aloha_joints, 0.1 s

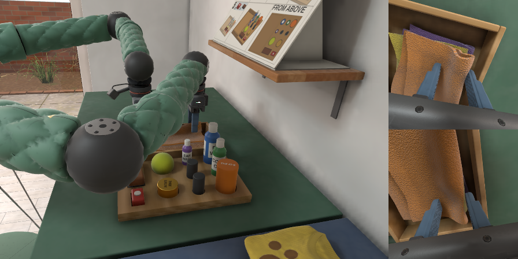R joints 86 33 -83 97 -94 95 -116, 810 -82 62, 0 0 -100, 1 100 0, 40. L joints 99 22 -99 112 96 -82 89, 637 -83 64, 0 0 -100, 0 100 0, 40. Torso joints 517. Base. Camera 587 -893 460, 24 86 -44, 97 -25 4
[1.732, 0.387, -1.720, 1.957, 1.668, -1.432, 1.555, 0.36, 1.500, 0.580, -1.450, 1.690, -1.633, 1.658, -2.031, 0.36, 0.517, 0.000, 0.000, 0.000]

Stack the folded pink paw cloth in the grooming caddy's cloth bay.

[1.739, 0.391, -1.713, 1.959, 1.678, -1.440, 1.554, 0.36, 1.509, 0.578, -1.445, 1.689, -1.625, 1.667, -2.030, 0.36, 0.517, 0.000, 0.000, 0.000]
